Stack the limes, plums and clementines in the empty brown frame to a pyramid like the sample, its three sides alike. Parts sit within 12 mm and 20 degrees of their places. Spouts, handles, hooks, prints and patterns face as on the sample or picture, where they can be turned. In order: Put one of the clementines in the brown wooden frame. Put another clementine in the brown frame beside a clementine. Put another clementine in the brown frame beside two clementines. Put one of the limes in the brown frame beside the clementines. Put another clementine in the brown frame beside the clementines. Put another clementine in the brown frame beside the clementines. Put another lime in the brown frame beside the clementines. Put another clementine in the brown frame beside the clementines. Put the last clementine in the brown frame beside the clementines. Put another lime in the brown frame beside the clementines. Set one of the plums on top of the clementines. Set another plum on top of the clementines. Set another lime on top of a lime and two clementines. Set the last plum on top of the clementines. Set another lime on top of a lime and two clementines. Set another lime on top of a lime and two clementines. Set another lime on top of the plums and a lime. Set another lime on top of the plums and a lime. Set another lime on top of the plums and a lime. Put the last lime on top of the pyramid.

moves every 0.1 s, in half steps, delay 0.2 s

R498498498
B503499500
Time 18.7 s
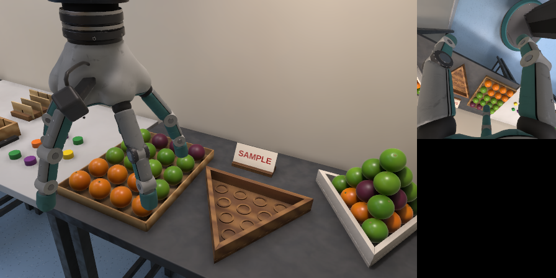C529 R470553332500600500436500577158t500410647i585472647m553573647r447573647l415472647e392428313

B511496500
B521492500
B531488500
B539485500
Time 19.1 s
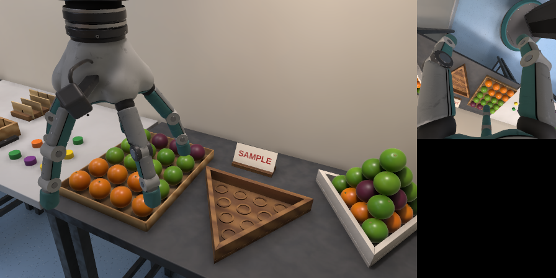C529 R473553333500600500436500577158t500410647i585472647m553573647r447573647l415472647e396428315

B544483500
B546482500
B546482500
B543484500
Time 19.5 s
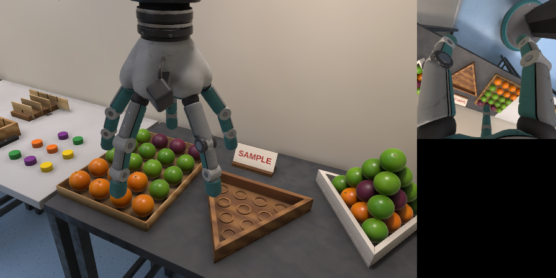C529 R493553340500600500436500577158t500410647i585472647m553573647r447573647l415472647e414428321

B536486501
B528489501
B518493500
B508497499
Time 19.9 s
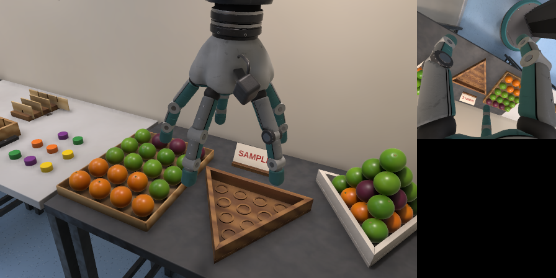C529 R509553345499600500436500577158t500410647i585472647m553573647r447573647l415472647e430428326

hold
hold
hold
hold
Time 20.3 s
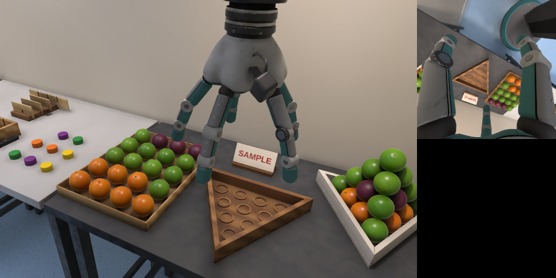C529 R510553345500600500436500577158t500410647i585472647m553573647r447573647l415472647e432428327

hold
hold
hold
hold
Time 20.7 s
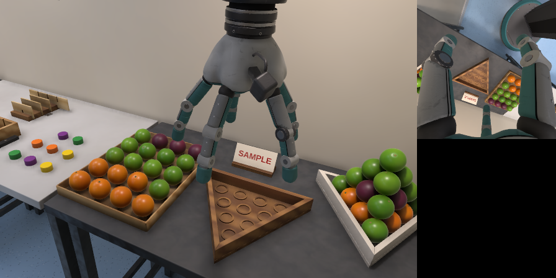C529 R511553346500600500436500577158t500410647i585472647m553573647r447573647l415472647e433428327

R494502502t500503500i497501500m498498500r502498500l503501500
R492508506t500506500i494502500m496495500r504495500l506502500
R484516513500498500500t500509500i491503500m495493500r505493500l509503500
R479522521500496500500t500510500i491503500m494492500r506492500l509503500
R469530529500494498500t500509500i490503500m494492500r506492500l510503500
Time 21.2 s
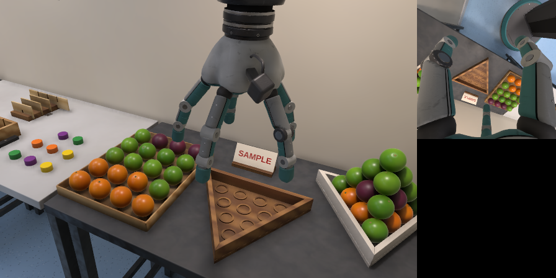C529 R510555347500600500436500577154t500415647i580474647m550569647r450569647l420474647e433428327

R463538533502494500500t500507500i490503500m494491500r506491500l510503500
R461542537502494500500t500505500i490503500m494491500r506491500l510503500
R459544540500494500500t500505500i490504500m494491500r506491500l510504500
R457544540500492500500t500506500i490504500m494491500r506491500l510504500
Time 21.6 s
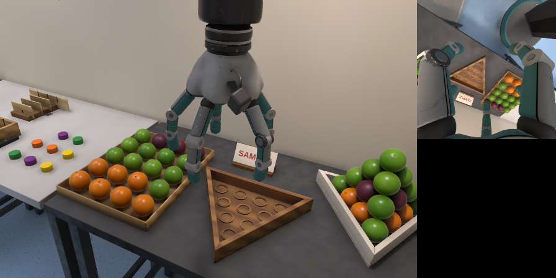C529 R504562353500600500433500574129t500426647i568478647m542558647r458558647l432478647e434429331

R459544540500492500500t500507500i490504500m494491500r506491500l510504500
R459544540502494500500t500508500i489503500m493491500r507491500l511503500
R458544542502494500500t500509500i489503500m493491500r507491500l511503500
R457544540500494500500t500509500i489503500m493491500r507491500l511503500
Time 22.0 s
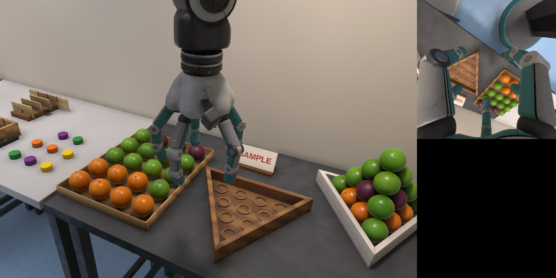C529 R495572362500600499429500570106t500434647i556482647m535547647r465547647l444482647e436431336

R459544540500492500500t500509500i489504500m493491500r507491500l511504500
R459544540502492500500t500509500i489504500m493491500r507491500l511504500
R459544540502494500500t500509500i495502500m497495500r503495500l505502500
R459544538502494500500t500510500i496501500m497496500r503496500l504501500
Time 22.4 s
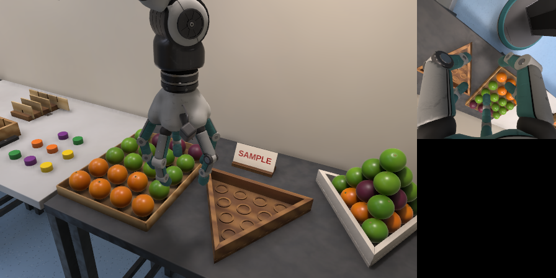C529 R486582372500600499425500567080t500446647i543486647m526536647r474536647l457486647e439435344

R459546540500494500500t500511500
R459546540500494500500t500506500
R461546539502494500500t500502499i498501499m499498499r501498499l502501499
R463546537502492500500t500502500i499500500m500500499r500500499l501500500
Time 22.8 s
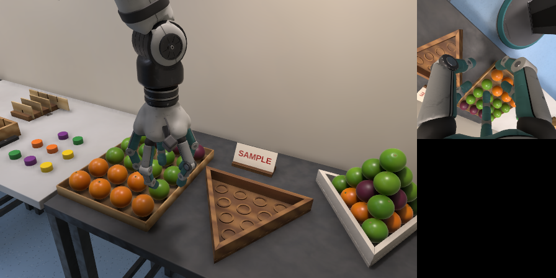C529 R477592380500600499423500563063t500459647i537488647m523531647r477531647l463488647e441440353

R463548535502492500500t500502500
R463548535500494500500
R463548533500496500500
R469546529502494500500
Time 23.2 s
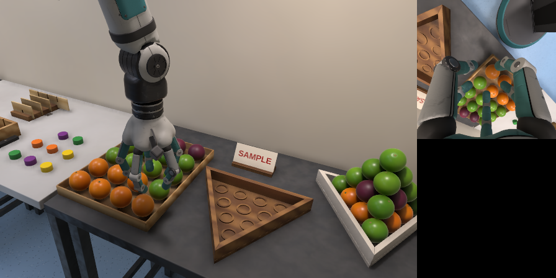C529 R469603389500600500419500559061t500461647i536488647m522531646r478531646l464488647e442447363

R475540523
R483532515
R488524508500498500500
R494516502
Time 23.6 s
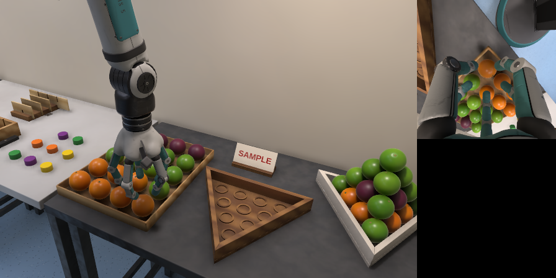C529 R463612395500600500417500556061t500461647i536488647m523531646r477531646l464488647e443453371

R498508500
hold
R500500498
Rt500502500i498501500l502501500
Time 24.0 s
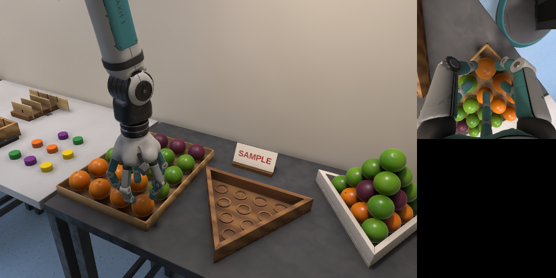C529 R462616396500600499417500556061t500461647i536488647m523531646r477531646l464488647e443456373

Rt500502499i497501499m499499500r501499500l503501499
Rt500506498i492503497m496494498r504494498l508503497
Rt500501500i500500499m499499501r501499501l500500499
Rt500502500i498501500m499498500r501498500l502501500
Rt500498501i503499501m501502501r499502501l497499501
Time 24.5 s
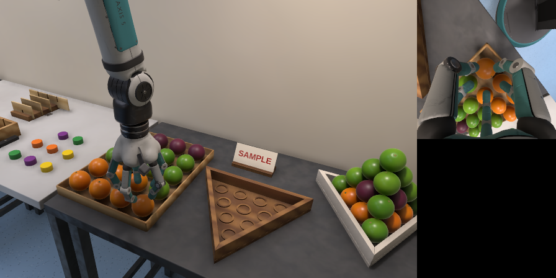C529 R462616396500600500417500556054t500465646i532490645m521529646r479529646l468490645e443456373

hold
hold
hold
R500498496
R498496494
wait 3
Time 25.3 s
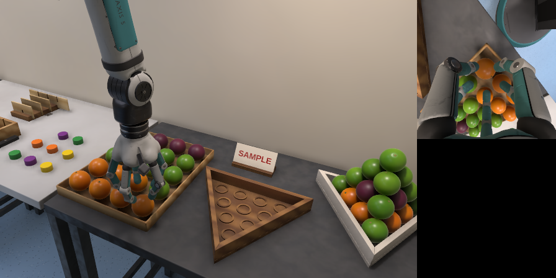C529 R462615396500600500417500556057t500464647i534489646m521530646r479530646l466489646e443455373

R502518496
R502536496502500500500
R502538498
R502532498t500502500m500499500r501499500
R500522496t500505500i496501500m497496500r503496500l504501500
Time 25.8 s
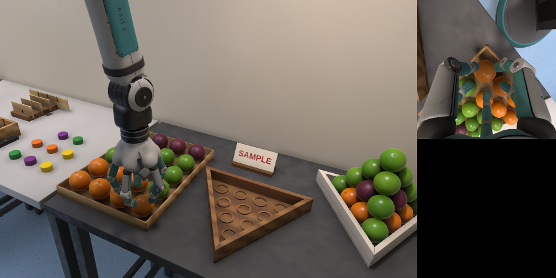C529 R462620396500600500417500556057t500464647i534489646m521530646r479530646l466489646e445460375

R500514496t500508500i493502500m495493500r505493500l507502500
Rt500510500i490503500m494491500r506492500l510503500
Rt500499500i490503500m494491500r499500500l499500500
Rt500503498i498501499m498497498r502496498l503501499
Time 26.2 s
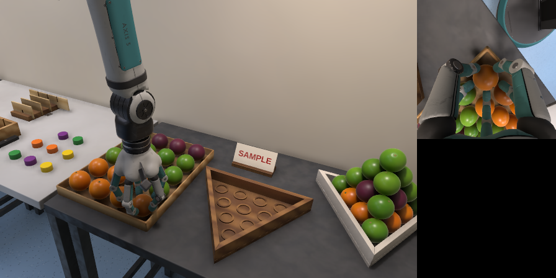C529 R463625396500600500417500556047t500469647i530490646m518526647r482526647l469490646e447463376

R498502498t500508496i494502496m495493495r506491495l509503496
Rt500513495i489504493m493489493r510487493l516505493
Ri487505493m492488493r510486493l516506493
Rr509487494l515505494
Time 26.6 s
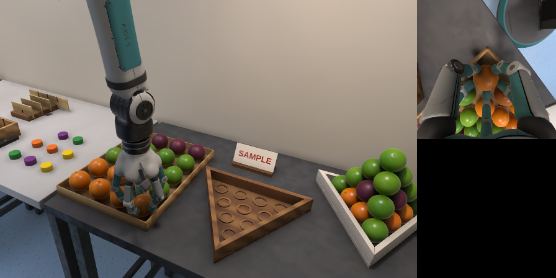C529 R463625396500600500417500556045t500469647i528490646m517524646r482526646l470490646e447463377

Ri488504495
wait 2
R500492498
R502482498
R506464498
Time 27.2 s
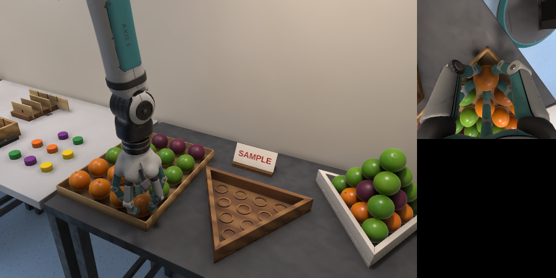C529 R462625396500600500417500556043t500470646i528491646m517523646r483525646l470490646e447463376

R514448495
R538434497
R564430496
R586440495r507487494
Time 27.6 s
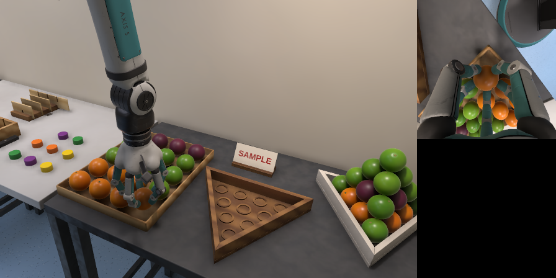C529 R465617396500600500417500556043t500470646i528491646m517523646r483525646l470490646e445455371

R600458494
R608474494
R610486496
R610494496
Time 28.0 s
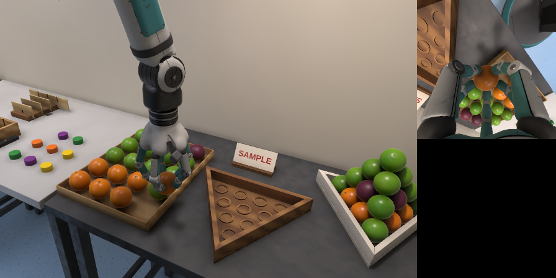C529 R484606395500600501417500556043t500470646i528491646m517523646r482525646l470490646e450453363

R610498494
R610504494
R610508494
R608512494
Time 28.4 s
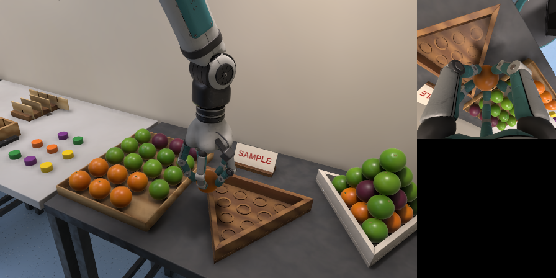C529 R508605395500600500417499556043t500470646i528491646m517523646r482525646l470490646e460461360

R604516494
R586524497
R564528498
R536526497
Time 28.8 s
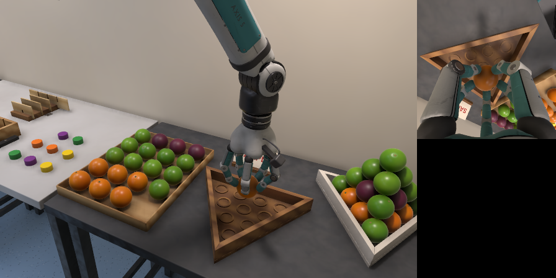C529 R531608395499600500417499556043t500470646i528491646m517523646r482525646l470490646e469475359

R514518497
R500508500
hold
R498498498
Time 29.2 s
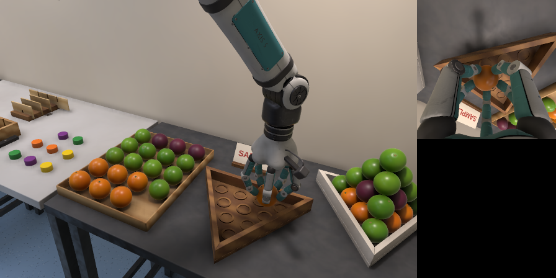C529 R538614394500600500417500556043t500470646i528491646m517523646r482525646l470490646e472481359

hold
R498500498i487503494l516505493
R498516500
R498532500
R500534498
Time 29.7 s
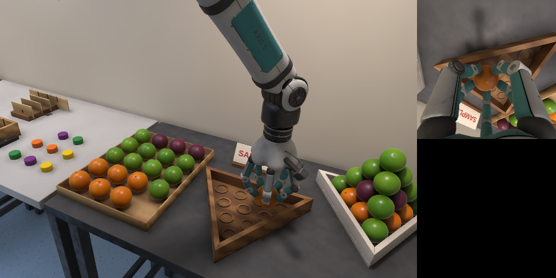C529 R537614395500600500417500556043t500470646i528491646m517523646r482525646l470490646e472482359

R500526498t500509496i490503496m494492496r505490496l512504495
R498518498t500503499i497501499m498497499r502496499l504501499
R498510498t500499500i501500500m501500500r500501500l499500500
hold
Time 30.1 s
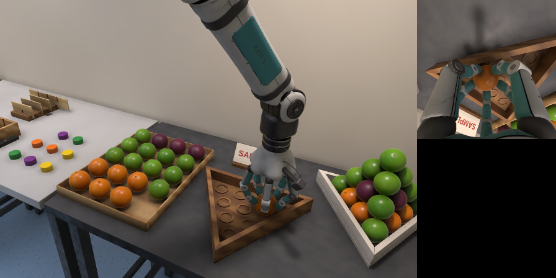C529 R537622395500600500417500556044t500470646i528491646m517524646r482525646l470490646e474487359

Rm500500499r500500499
Rt500499500i501500500m500501500r499500500l499500500
Rt500498500i502499500m501502500r498501500l498499500
Rt500497500
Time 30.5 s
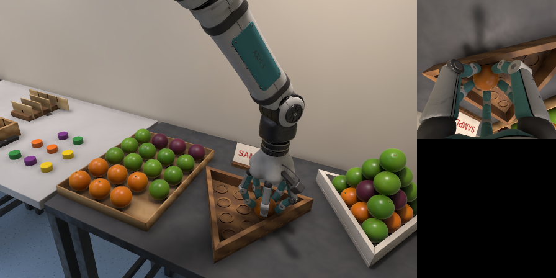C529 R537622395500600500417500556048t500468647i529490646m518525646r481527646l468490646e474488360

Rr500501500l499500500
Rm501501500l501500500
R500496498i501500500m501501500r500501500l501500500
R500486498r499500500l500501500
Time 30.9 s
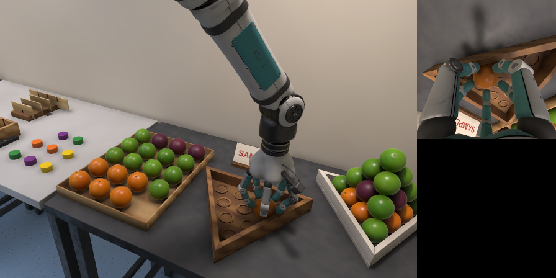C529 R537622395500600500417500556052t500465647i531489646m519527646r480528646l467489647e474487360

R494474500t500499500i503500501m502502500r498501500l498500500
R476460501t500498500r498502500
R452452504l498499500
R426458507
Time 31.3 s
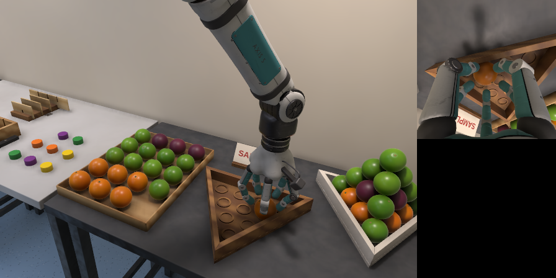C529 R536618395500600500417500556055t500464647i533489647m521529646r479529646l466489647e472483359

R406470507
R396480508
R396486510
R396490510
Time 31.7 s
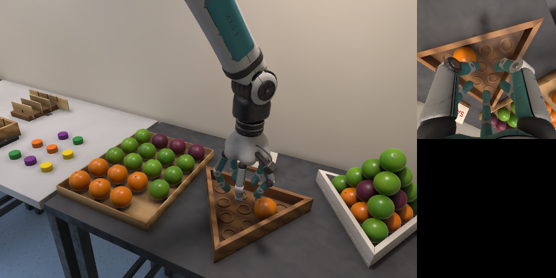C529 R517611396501600501417500556057t500463647i534489647m521529646r478530646l465489647e464468361

R396494508
R394496508
R394498508
R396500508
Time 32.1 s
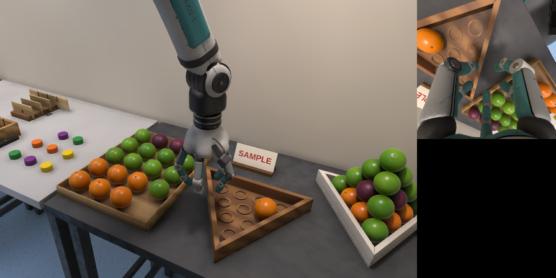C529 R495610399501600500417500556057t500463647i534489647m521529646r478530646l465489647e455459365

R396500508
R396502510
R396504508
R398508508
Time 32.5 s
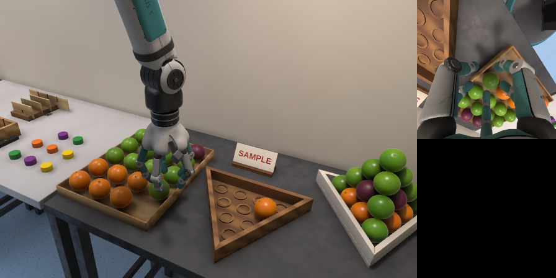C529 R473610401501600500417500556057t500463647i534489647m521529646r478530646l465489647e445454370

R402512508
R418516505
R440518502
R466516501
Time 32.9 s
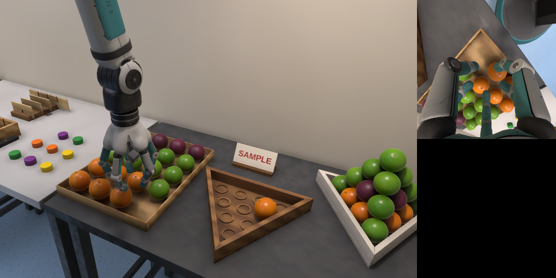C529 R452613403501600500417500556057t500463647i534489647m521529646r478530646l465489647e435453376

R484514499
R494506498
hold
R500498498
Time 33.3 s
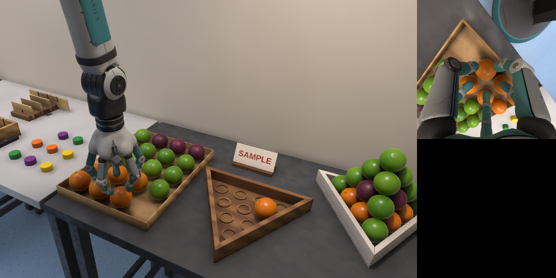C529 R447616403500600500417500556057t500463647i534489647m521529646r478530646l465489647e434455379

hold
R500502498
R500516498
R500532500
R502534500
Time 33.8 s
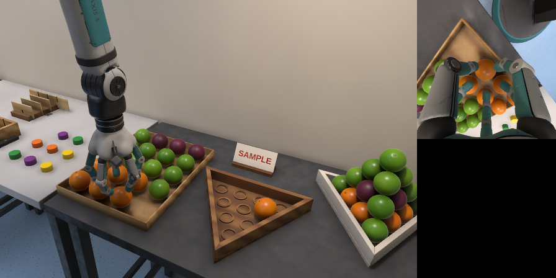C529 R447617403500600500417500556057t500463647i534489647m521529646r478530646l465489647e434456380

R500530498t500502500i498501500m499499500r501499500l502500500
R500520496500500500500t500506500i494502500m497496500r503496500l505501500
R500512498t500509500i491503500m495493500r505493500l508503500
R500506496t500511500i489503500m494492500r506492500l510503500
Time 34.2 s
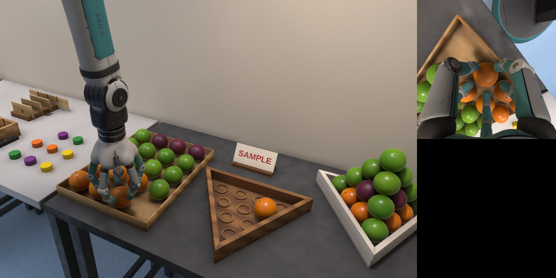C529 R447624403500600500417500556056t500464647i533490647m521529646r479529646l466489647e436462383

Rt500501499i498500499m497496500r503496500l501500499
Rt500505497i492502496m496495497r504495497l507502497
Rt500509495i487503493m493490494r507490494l513504494
Rt500512495i483505492m491487492r510487492l516505493
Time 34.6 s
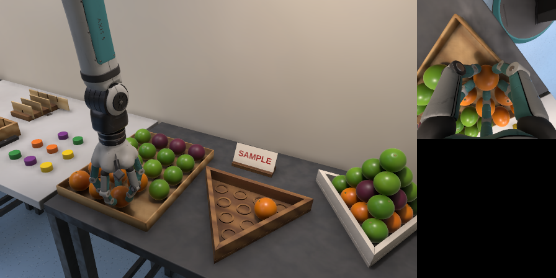C529 R447625403500600500417500556047t500469647i529491648m518525648r481526648l469490647e436463384

hold
Rm491488494r509488494
Ri485504493
hold
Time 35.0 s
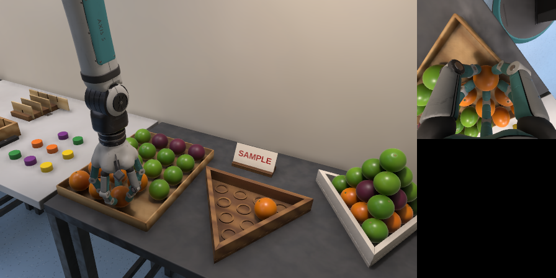C529 R447625403500600500417500556045t500470646i527492646m518525646r482525646l470490646e436463384

hold
R500494498
R500486498
R504470496
R510454496500502500500
R530440497500506500500
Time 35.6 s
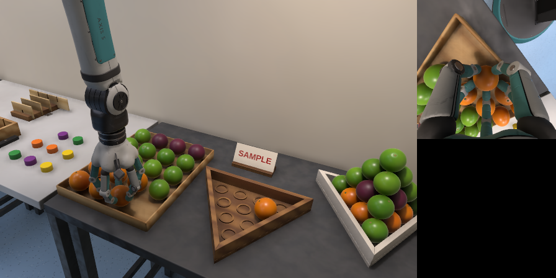C529 R448623403500600500417500556045t500470646i527492646m518525646r482525646l470490646e436460382

R550434494500508500500
R572440493500512500500
R588454495500516500500
R598470494500518500500
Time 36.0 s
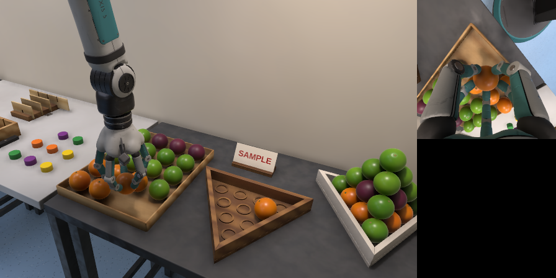C529 R455611403500600500420500559045t500470646i527492646m518525646r482525646l470490646e437452373

R600482494500518500500
R602490492500518500500
R602496492500518500500
R602500492500518498500
